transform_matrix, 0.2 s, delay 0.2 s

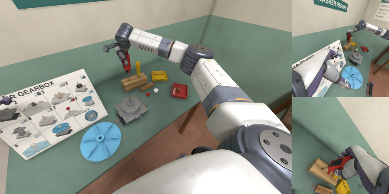R 744 -215 226, 5 -19 -98, 99 11 3, 36, tips 15 21 124, 21 72 126, 4 72 125, -12 72 121, -28 68 109. L 479 279 328, -32 -66 -68, -87 49 -7, 96, tips 15 12 123, 21 -104 125, 4 -106 125, -13 -107 122, -28 -104 102. Base. Head -28 48. Camera 120 -37 597, 59 -31 -74, -47 -88 0
right matrix: -0.106 0.993 0.050 0.744 0.976 0.113 -0.186 -0.215 -0.191 0.029 -0.981 0.226; gripper: 0.036; thumb: 0.015 0.021 0.124; index: 0.021 0.072 0.126; middle: 0.004 0.072 0.125; ring: -0.012 0.072 0.121; little: -0.028 0.068 0.109
left matrix: -0.378 -0.868 -0.321 0.479 -0.564 0.491 -0.664 0.279 0.734 -0.070 -0.676 0.328; gripper: 0.096; thumb: 0.015 0.012 0.123; index: 0.021 -0.104 0.125; middle: 0.004 -0.106 0.125; ring: -0.013 -0.107 0.122; little: -0.028 -0.104 0.102
base: 0.000 0.000 0.000
head: -0.489 0.840

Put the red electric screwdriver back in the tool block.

right matrix: -0.105 0.993 0.050 0.744 0.976 0.113 -0.187 -0.215 -0.191 0.029 -0.981 0.192; gripper: 0.021; thumb: 0.014 0.048 0.116; index: 0.021 0.055 0.122; middle: 0.004 0.064 0.123; ring: -0.012 0.067 0.120; little: -0.027 0.069 0.109
left index: 0.021 -0.106 0.124
head: -0.487 0.840
